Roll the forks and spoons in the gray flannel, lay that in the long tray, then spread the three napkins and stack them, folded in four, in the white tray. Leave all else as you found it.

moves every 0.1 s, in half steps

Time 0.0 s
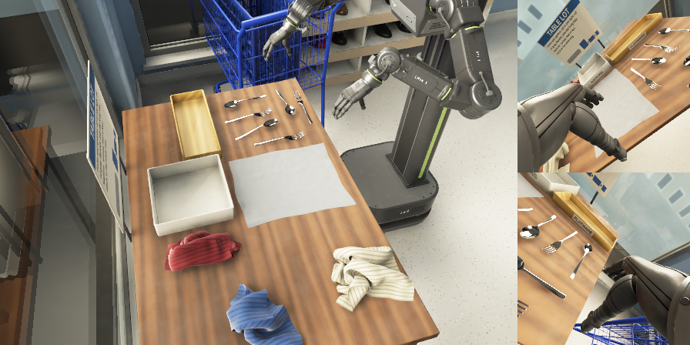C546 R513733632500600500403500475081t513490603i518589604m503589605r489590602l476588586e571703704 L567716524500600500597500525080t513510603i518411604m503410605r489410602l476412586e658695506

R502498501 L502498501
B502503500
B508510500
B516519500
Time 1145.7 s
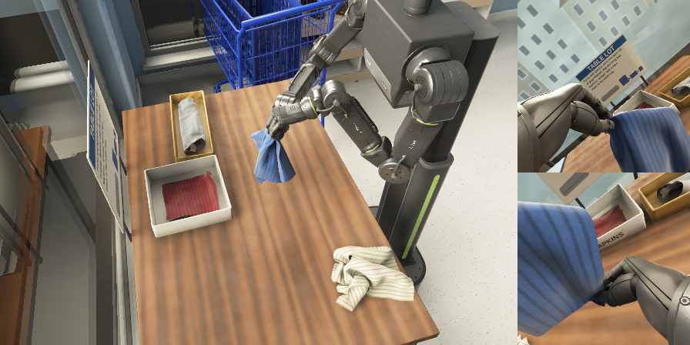C546 R505747496522536409413550499000t512532605i520541605m504539606r489538602l477540592e556709599 L505698481456590499589544515000t513470605i517459605m504460605r489462602l476449591e595722469

hold
hold
hold
hold
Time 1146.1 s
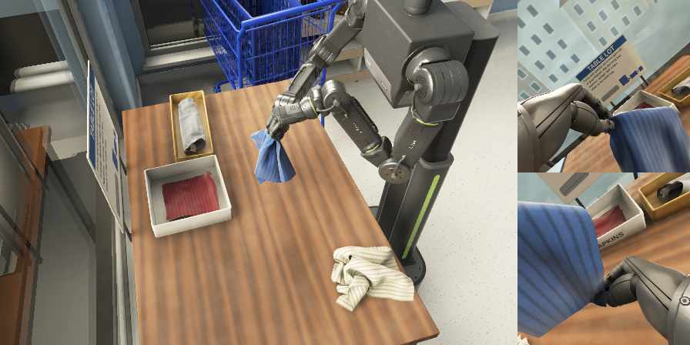C546 R505747496522536409413550499000t511533605i517541605m504539606r489538602l477540592e556709599 L505698481456590499589544515000t513470605i517459605m504460605r489462602l476449591e595722469

hold
hold
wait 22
R500494506503498503500 L501502496502502501500e499502487
R498488514504494507500 L500506494501504502500e501504473
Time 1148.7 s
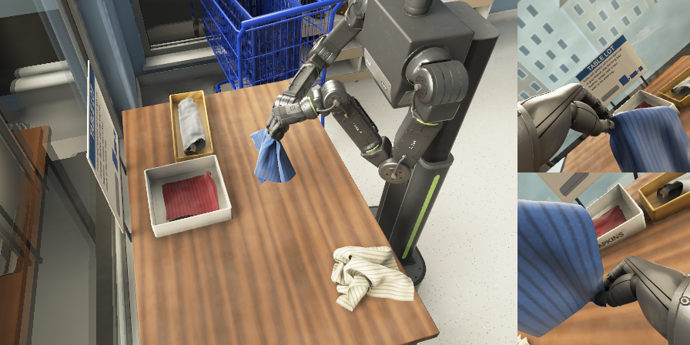C546 R505747496522536409413550499000t511533605i516542605m504539606r489538602l477540592e556709599 L505698481456590499589544515000t513470605i517459605m504460605r489462602l476449591e595722469

R496480524508490515500 L498514491503506505500e508506457
R493474531509488519500 L499520489502506507500e514506448
R492470537513486522500 L497522487502508507500e520504450
R493470540512486524500 L498522485502508507500e523502454
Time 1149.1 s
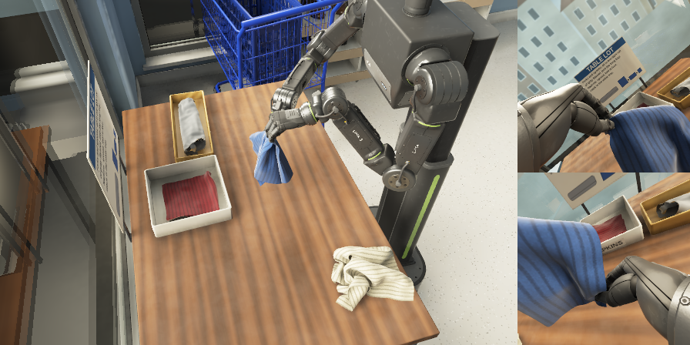C546 R504743501524544413409541496000t511532605i516542605m504539606r489538602l477540592e554705604 L504701479453588502588546512000t513470605i517459605m504460605r489462602l476449591e597723461

R493470540512486524500 L498522485502510507500e523498453
R493468540512486524500 L498524485502510507500e521498448
R492462535514486525500 L498522485503510505500e516496442
R491456531513486527500 L496522484503508505500e512494441
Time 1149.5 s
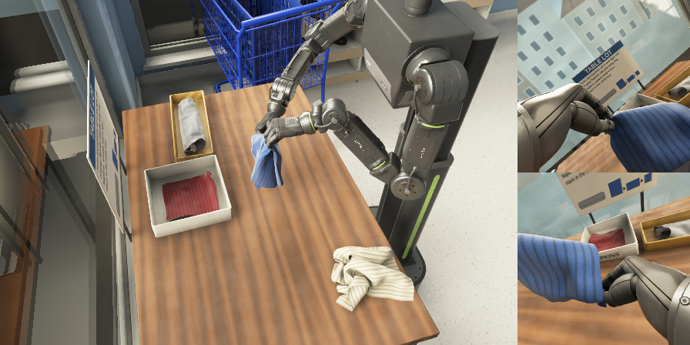C546 R502738508524553419405529491000t511532605i516542605m504539606r489538602l477540592e552699611 L503705477450587506587549508000t513470605i517459605m504460605r489462602l476449591e601723453

R491446525515486529500 L494518484505508504500e510492449
R490440520516488531500 L492516483505510504500e508492457
R489436518518488534500 L492514485507510504500e508494465
R487434515518490534500 L492514485505510504500
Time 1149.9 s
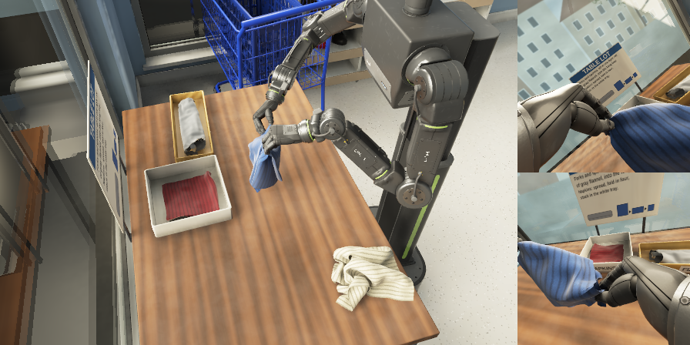C546 R500729513519565426402513486000t511532605i516542605m504539606r489538602l477540592e550693615 L501708475449585511586551504000t513470605i517459605m504460605r489462602l476449591e602722445

R487434515518490534500 L494514486505510504500
R487434515518490534500e483464518 L492514485506510502500
R489434516518490534500 L492514485508510502500
R489434516518490534500 L492512485508508502500
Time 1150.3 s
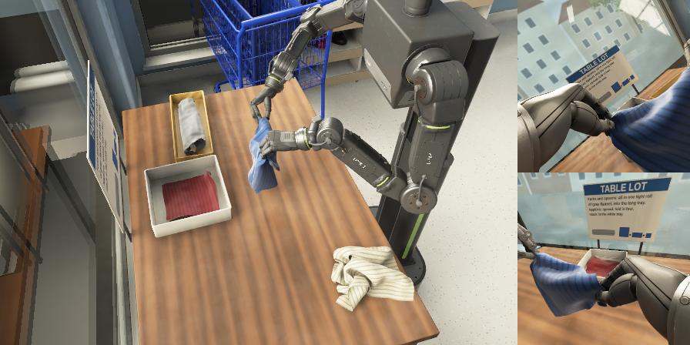C546 R497719516509575434402495481000t511532605i516542605m504539606r489538602l477540592e547688618 L499710473449584517586552501000t513470605i517459605m504460605r489462602l476449591e603720439

R489436509518490534500 L494512486507508504500
R489436503516492533500 L492510490505508504500
R490436491512494532500 L493506494506506502500
R490438485510496530500 L493504496506504500500
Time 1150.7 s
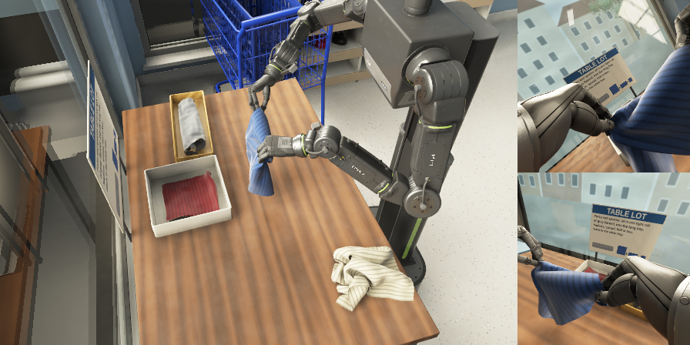C546 R495709517497581442405479475000t511532605i516542605m504539606r489538602l477540592e545684619 L498712471449583522585553499000t513470605i517459605m504460605r489462602l476449591e604719435

R489438478510498530500 L492502498506504500500
R492440477510498532500 L492502498506504502500
R489440478510498532500 L492502498506504502500
R492438477508498531500 L494502498506504500500
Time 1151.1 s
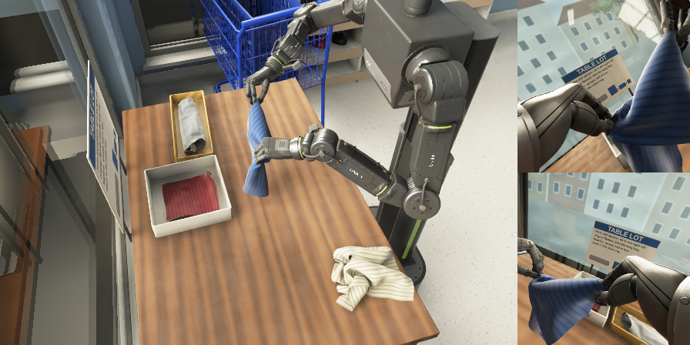C546 R492699514483583447411464472000t511532605i516542605m504539606r489538602l477540592e541685615 L496713471449582526585553499000t513470605i517459605m504460605r489462602l476449591e603718434

R489438478508498531500 L494502500506504500500
R491440479508498531500 L494502500506504500500
R493450481507498527500 L494502498
R496460484507498521500 L496500499504502501500
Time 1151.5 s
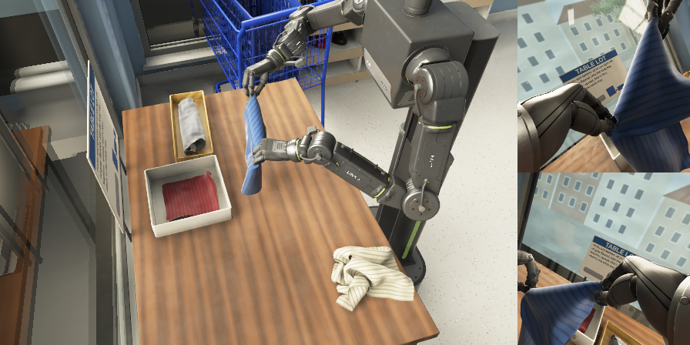C546 R490689510470582451419451469000t511532605i516542605m504539606r489538602l477540592e537685611 L495713471450581530585553499000t513470605i517459605m504460605r489462602l476449591e601718432

R498476491505500514500
Re491494495
hold
R502498501
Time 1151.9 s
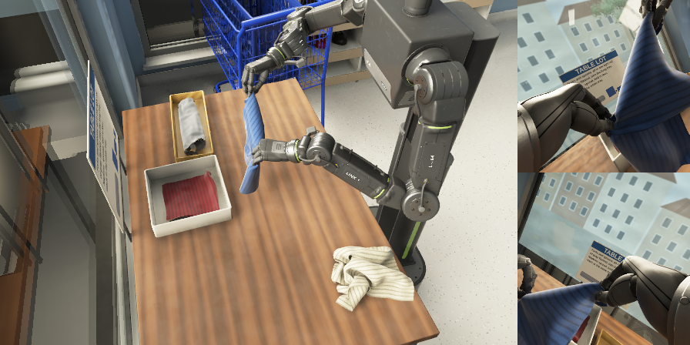C546 R489686509465581452422447468000t511532605i516542605m504539606r489538602l477540592e535685610 L494713471450581531585553499000t513470605i517459605m504460605r489462602l476449591e601718432

hold
hold
hold
hold
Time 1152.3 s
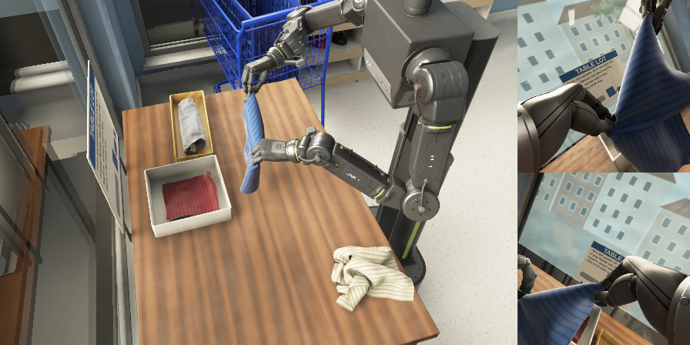C546 R489686509465581452422447468000t511532605i516542605m504539606r489538602l477540592e535685610 L494713471450581531585553499000t513470605i517459605m504460605r489462602l476449591e601718432

hold
hold
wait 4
Lt502477490i499513494m500505497r500499500
Lt501487495i500504498m500497499r499496500l500496501
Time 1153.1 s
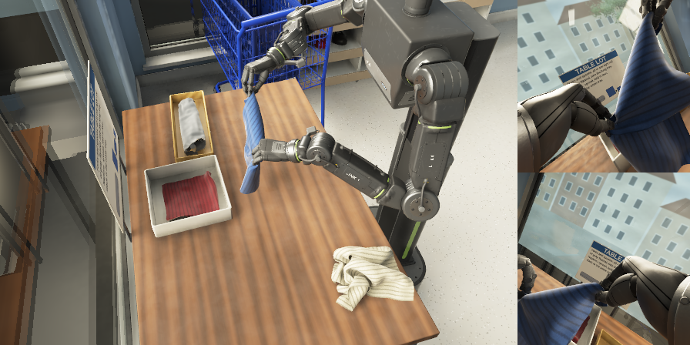C546 R489686509465581452422447468000t511532605i516542605m504539606r489538602l477540592e535685610 L494713471450581531585553499000t513470605i517459605m504460605r489462602l476449591e601718432

Lt500505499i501487502m499486501r498480502l500492501
Lt500516500i500478501m500477501r499477501l500486501
Lt499520500i500479500m500481500r501477501
Li500485498m500487499r502490499l501491499
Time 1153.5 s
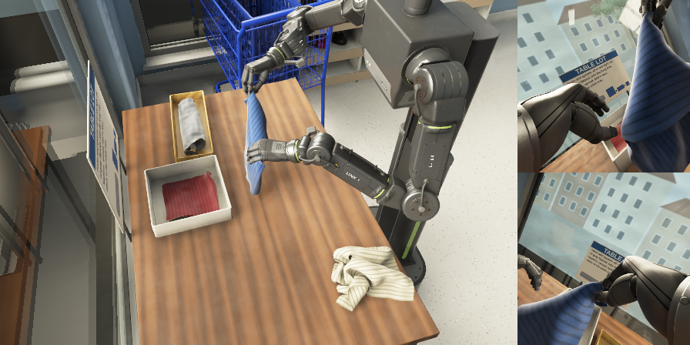C546 R489686509465581452422447468000t511532605i516542605m504539606r489538602l477540592e535685610 L494713471450581531585553499034t513484605i518438606m503438606r489437604l476435593e601718432

Lt500506500i500494499r501494499
Lt500501500
hold
hold
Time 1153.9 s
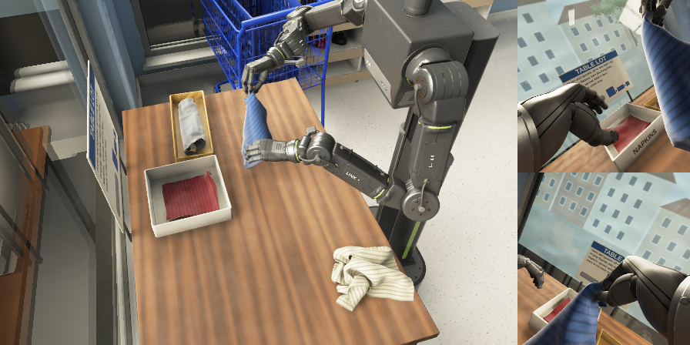C546 R489686509465581452422447468000t511532605i516542605m504539606r489538602l477540592e535685610 L494713471450581531585553499040t513487604i518434605m503434605r489434602l477432591e601718432

hold
hold
hold
hold
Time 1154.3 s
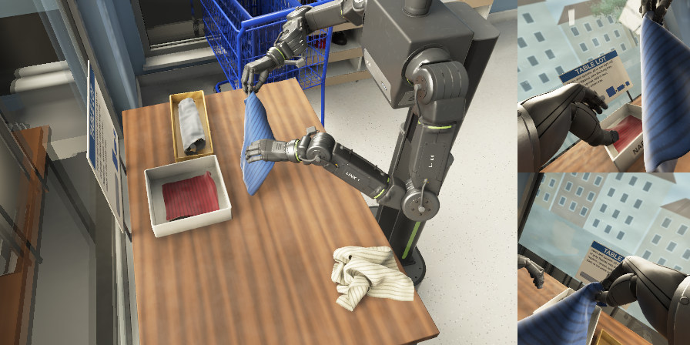C546 R489686509465581452422447468000t511532605i516542605m504539606r489538602l477540592e535685610 L494713471450581531585553499040t513487604i518434605m503434605r489434602l477432591e601718432

R502498501 L502500499
R501494502 L505498491502502499500
R501490504499500502500 L510496480
R500484506499500504500 L516494465507504498500
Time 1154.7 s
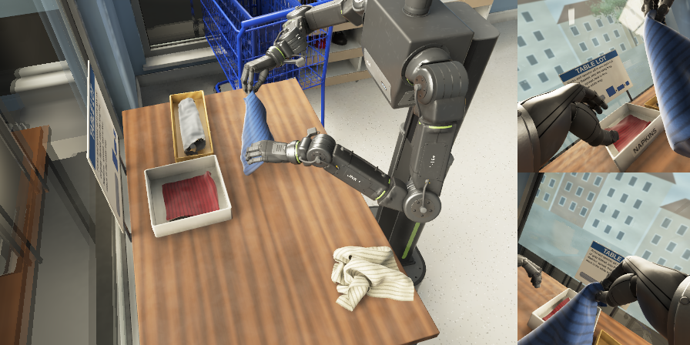C546 R489685510465580452422447468000t511532605i516542605m504539606r489538602l477540592e535684610 L495713469451581532585552499040t513487604i518434605m503434605r489434602l477432591e602717430

R500480506500500506500 L520492456507504498500
R500476508500502506500 L523492448509506498500
R500476508500502506500 L523492446509506498500
R499476510500502506500 L523492446509506496500
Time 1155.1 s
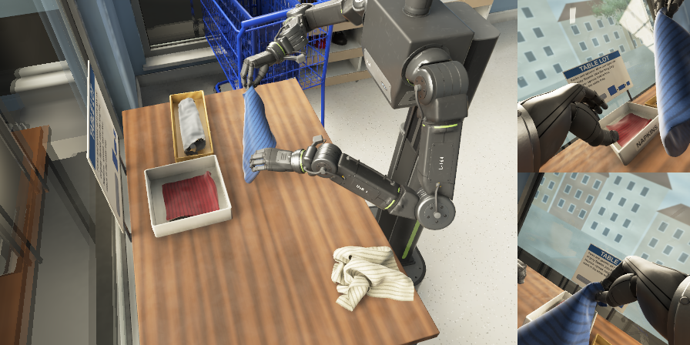C546 R488682511462579452423444468000t511532605i516541605m504539606r489538602l477540592e534683611 L498712462452580537586552499040t513487604i518434605m503434605r489434602l477432591e606712421

R499478512500502506500 L523492448509504496500
R498474514500502508500 L523494453509504496500
R498472514500502508500 L523496461507504498500
R498468514498502508500 L524500467507504498500
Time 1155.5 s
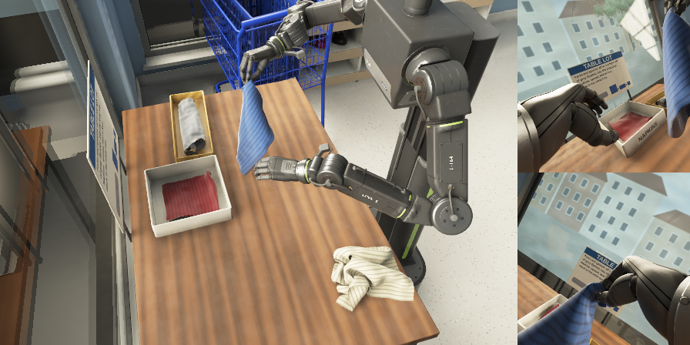C546 R488677513458577453426441469000t511532605i516541605m504539606r489538602l477540592e535681612 L502711454455579543587550499040t513487604i518434605m503434605r489434602l477432591e610705411

R498466516498502508500 L525502476505504497500
R497464518498502508500 L524504480505504497500
R497464518500502508500 L526504482505504497500
R497464518500502508500 L524506482505502497500
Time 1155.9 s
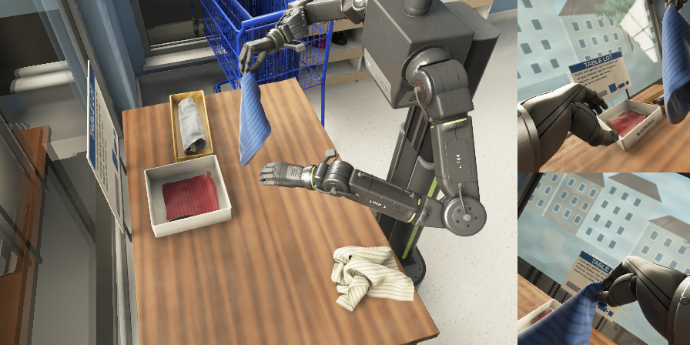C546 R487672516454575453428437470000t511532605i516541605m504539606r489538602l477540592e535679614 L506712450458578546588548499040t513487604i518434605m503434605r489434602l477432591e614699406

R497464518500502508500 L524506482505502497500
R499462518498500508500 L524506480505502497500
R500464516498500508500 L526504482504504499500
R500470515 L521504485504502499500
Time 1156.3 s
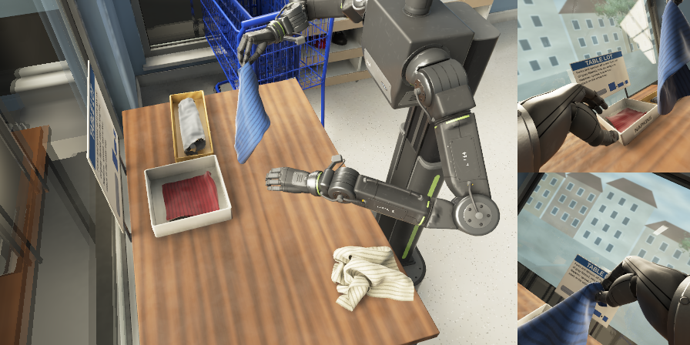C546 R486666519451573453430434471000t511532605i516541605m504539606r489538602l477540592e535675617 L510713447459577549588547499040t513487604i518434605m503434605r489434602l477432591e618693401

R499476512499502504500 L515502490504502499500
L510502492
hold
hold
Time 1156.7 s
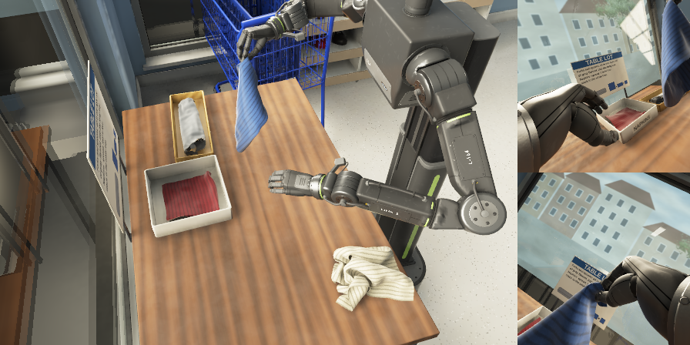C546 R486664520450572453431433472000t511532605i516541605m504539606r489538602l477540592e535674618 L511713446460576550588547499040t513487604i518434605m503434605r489434602l477432591e619690399

hold
hold
hold
hold
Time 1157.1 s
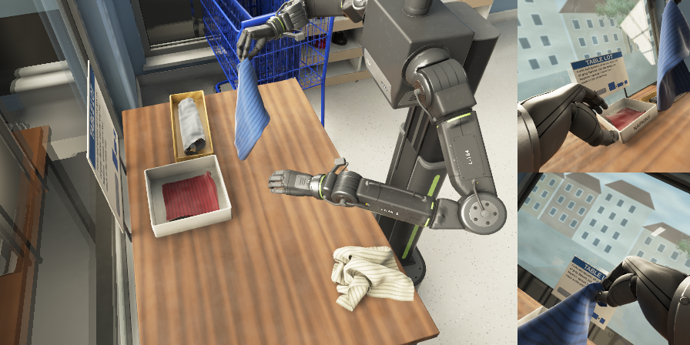C546 R486664520449572453431433472000t511532605i516541605m504539606r489538602l477540592e535674618 L511713446460577550588547499040t513487604i518434605m503434605r489434602l477432591e619689398

R503498503
hold
hold
hold
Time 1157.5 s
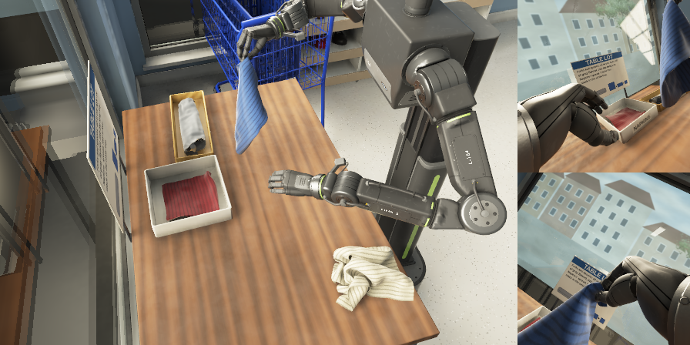C546 R486663520450572453431433472000t511532605i516541605m504539606r489538602l477540592e536674618 L511713446460577550588547499040t513487604i518434605m503434605r489434602l477432591e619689398

hold
R501500502
hold
hold
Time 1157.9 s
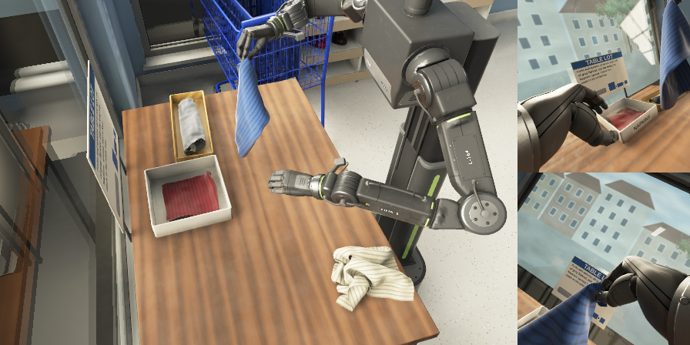C546 R486664520450572453431433472000t511532605i516541605m504539606r489538602l477540592e536674618 L511713446460577550588547499040t513487604i518434605m503434605r489434602l477432591e619689398

hold
R502498501
hold
hold
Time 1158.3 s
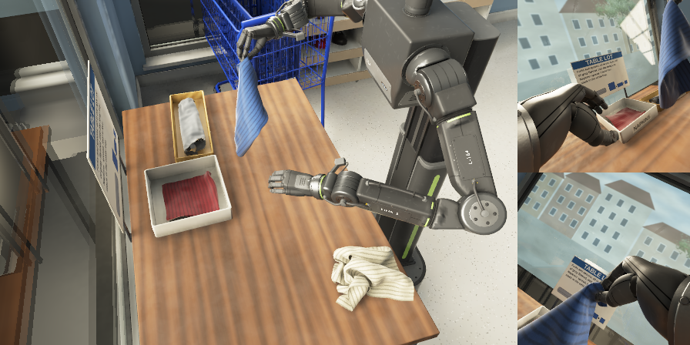C546 R486664520450572453431433472000t511532605i516541605m504539606r489538602l477540592e536674618 L511713446460577550588547499040t513487604i518434605m503434605r489434602l477432591e619689398

hold
hold
hold
hold
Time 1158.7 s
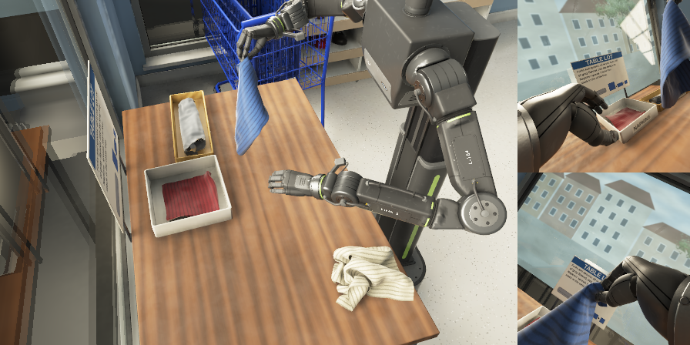C546 R486664520449572453431433472000t511532605i516541605m504539606r489538602l477540592e536674618 L511713446460577550588547499040t513487604i518434605m503434605r489434602l477432591e619689398

hold
hold
hold
hold
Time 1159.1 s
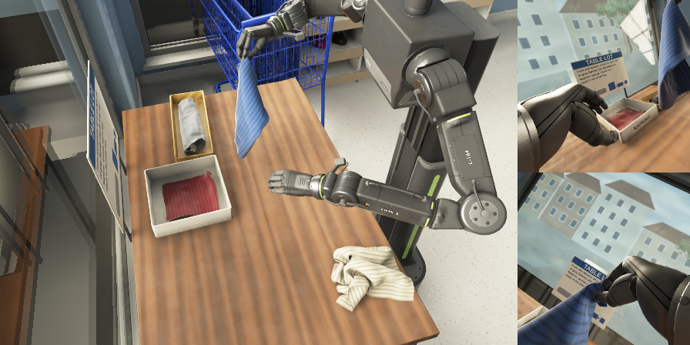C546 R486664520450572453431433472000t511532605i516541605m504539606r489538602l477540592e536674618 L511713446460577550588547499040t513487604i518434605m503434605r489434602l477432591e619689398

hold
hold
hold
hold
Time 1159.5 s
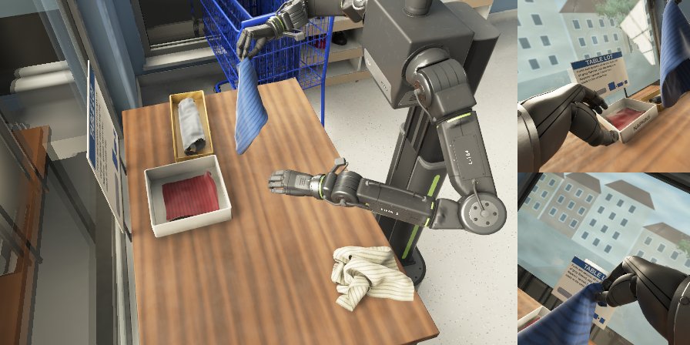C546 R486664520450572453431433472000t511532605i516541605m504539606r489538602l477540592e536674618 L511713446460577550588547499040t513487604i518434605m503434605r489434602l477432591e619689398

hold
hold
hold
hold
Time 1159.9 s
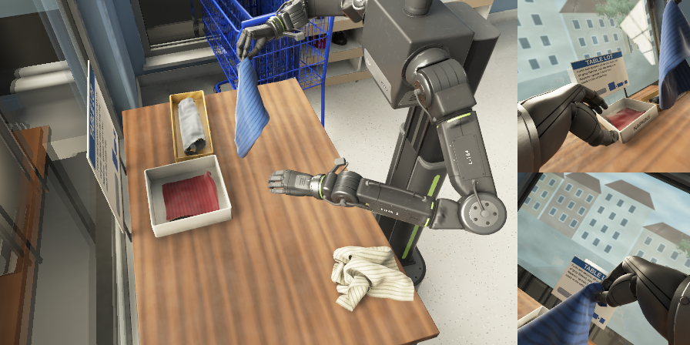C546 R486664520449572453431433472000t511532605i516541605m504539606r489538602l477540592e536674618 L511713446460577550588547499040t513487604i518434605m503434605r489434602l477432591e619689398

hold
hold
hold
hold
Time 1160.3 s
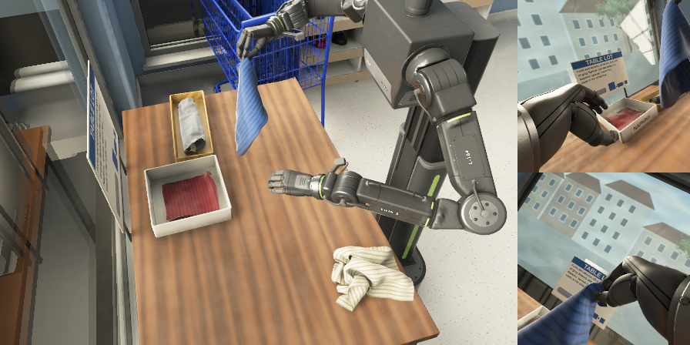C546 R486664520450572453431433472000t511532605i516541605m504539606r489538602l477540592e536674618 L511713446460577550588547499040t513487604i518434605m503434605r489434602l477432591e619689398

hold
hold
hold
hold
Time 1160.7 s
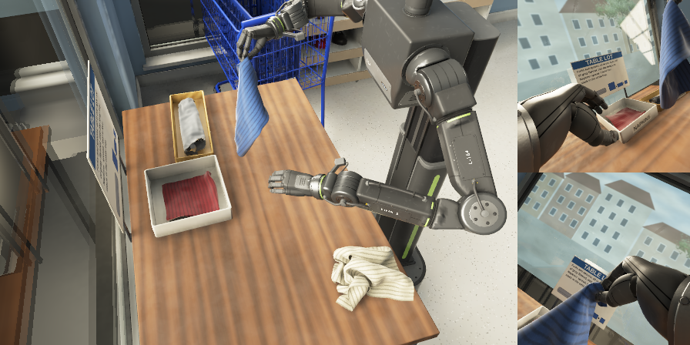C546 R486664520449572453431433472000t511532605i516541605m504539606r489538602l477540592e536674618 L511713446460577550588547499040t513487604i518434605m503434605r489434602l477432591e619689398

hold
hold
hold
hold
